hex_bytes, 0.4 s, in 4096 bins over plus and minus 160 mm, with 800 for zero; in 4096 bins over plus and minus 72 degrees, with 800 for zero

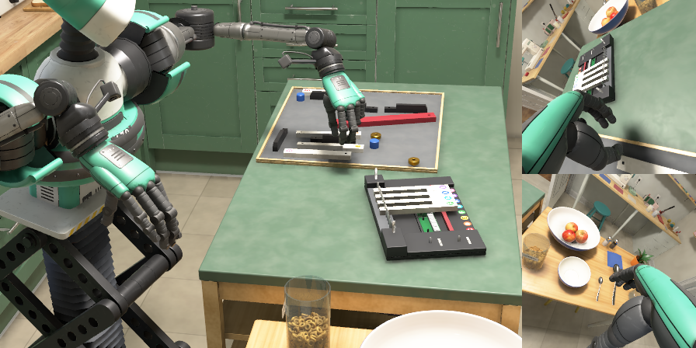R -207 645 1098, 1 100 0, 89 -1 -45, 96, tips 15 -12 123, 21 106 124, 4 106 125, -13 107 122, -28 104 102. L 143 831 1786, 3 100 0, -40 1 92, 32, tips 15 -23 125, 23 -70 125, 6 -71 126, -10 -40 66, -21 -39 60. Base. Camera 915, -2 46 89, 100 4 0

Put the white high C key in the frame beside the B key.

80080080080080080000080080080080080080080080080080080080080080080082C9DE8CA806819B07ACD800800800800800800800800800800800800800800800800800800
